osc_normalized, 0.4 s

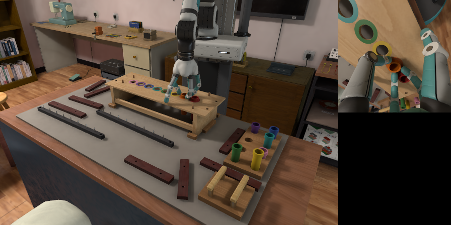R 480 38 135, 0 0 -100, 23 97 0, 33, tips 0 -25 145, 89 -29 145, 14 20 145, -15 20 145, -90 -29 145. Base. Camera 1354 310 571, -81 -32 -50, -36 93 0

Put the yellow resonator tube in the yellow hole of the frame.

[0.045, 0.061, 0.179, 0.000, 0.000, 0.000, 0.25, 0.000, -0.080, 0.009, 0.096, -0.030, -0.061, 0.045, 0.059, 0.008, -0.049, 0.067, 0.010, -0.102, -0.035, -0.068, 0.000, 0.000, 0.000]
